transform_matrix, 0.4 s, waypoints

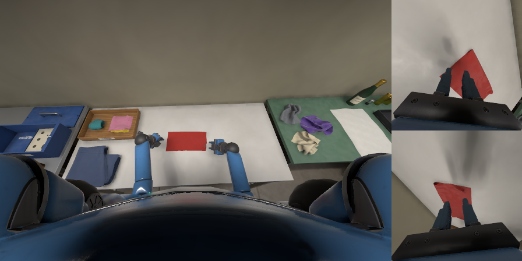R 460 -109 105, 45 39 -80, -88 3 -48, 29. L 496 252 104, 41 -17 -89, 62 -66 42, 28. Base. Head 0 60. Camera 97 0 945, 50 0 -87, 0 -100 0
right matrix: 0.159 -0.879 0.450 0.460 -0.921 0.032 0.387 -0.109 -0.355 -0.477 -0.804 0.105; gripper: 0.029
left matrix: 0.664 0.623 0.415 0.496 0.729 -0.663 -0.171 0.252 0.168 0.416 -0.894 0.104; gripper: 0.028
base: 0.000 0.000 0.000
head: -0.002 1.049

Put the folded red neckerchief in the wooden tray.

right matrix: -0.192 -0.832 0.520 0.459 -0.867 0.392 0.308 -0.072 -0.460 -0.391 -0.797 0.112
left matrix: 0.805 0.519 0.288 0.522 0.577 -0.798 -0.175 0.217 0.139 0.307 -0.941 0.112; gripper: 0.031
head: -0.003 1.048
